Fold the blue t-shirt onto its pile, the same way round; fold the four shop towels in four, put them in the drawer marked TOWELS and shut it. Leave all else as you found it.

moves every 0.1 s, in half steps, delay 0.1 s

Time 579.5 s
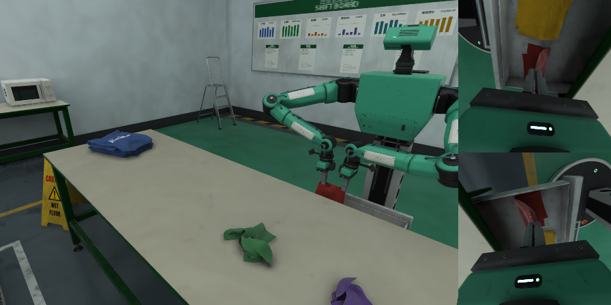C522 R628663552506600496569498572003e563574614 L647663534496600506431502428004e699599454

R513440510513500488500 L513440510513500488500
R517440515513500488500e494460503 L517442515513500488500
R521442519513500488500 L521442519513500488500
R524444522513500488500 L524442522512502489500
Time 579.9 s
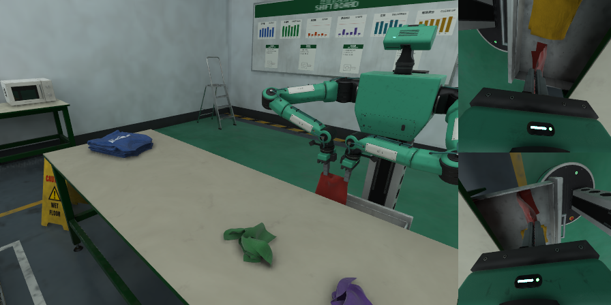C522 R630652555514599504569487571003e562566615 L649652536504599514432513428004e698596453

R525444523513500488500 L525444523513502488500e493482496
R526444525513500488500 L528444526513500485500
R530444529514500486500 L530444529513500485500
R535448530516500485500 L535448530514500486500
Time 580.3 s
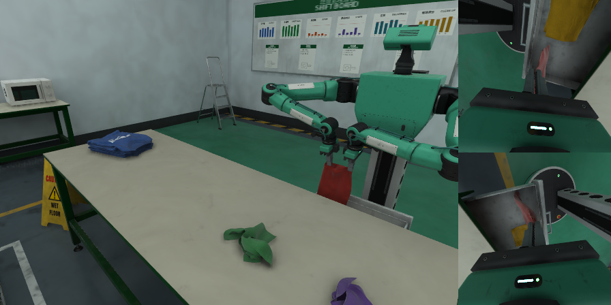C522 R636640561523596513567474570003e561561618 L654641542514596523433526430004e697593452

R536456532514500486500 L536456532514500486500
R532484530511500492500 L532484530512500489500
R524514522e500508492 L522514523
R501534499496500504500 L500534500494500506500
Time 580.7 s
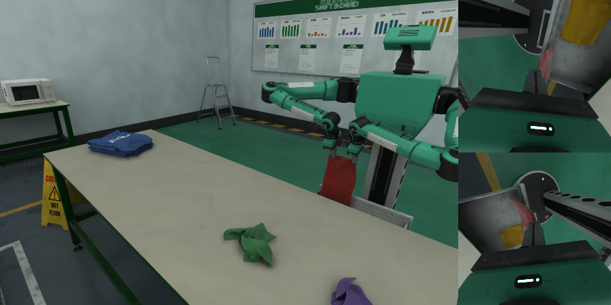C522 R642638567529593520565465567003e561561617 L660638548520593530435536433004e697595454

R478540474486500514500 L479540475486500514500
R467540465481500518500 L468540464483500519500
R465538461480500519500 L465538461481500521500
R465538461480500519500 L465538461480500519500
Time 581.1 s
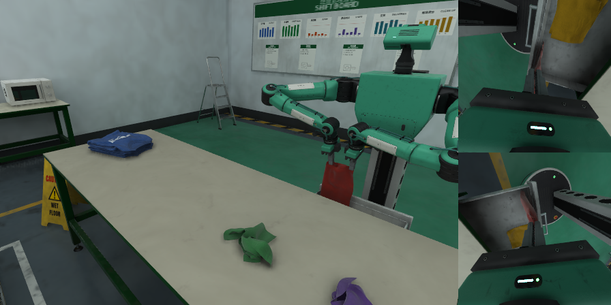C522 R635646560519598509568480570003e562564617 L654646542509598519432520430004e697594453

R467538465480500519500 L467540462480500519500
R467540465480500519500 L467540465480500519500
R468540464481500518500 L467540465483500519500
R471542467483500519500e502520484 L468542467483500519500
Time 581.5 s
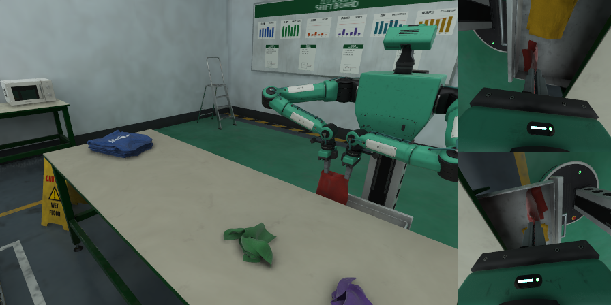C522 R628654552506600496569499572003e562568615 L646655534496600505430501428004e697594453

R470542468481500521500 L471542467480500519500
R472542468478500521500 L472540468478498521500
R471542470478500521500 L471542470480500522500
R472542471480500519500 L472542471481500521500
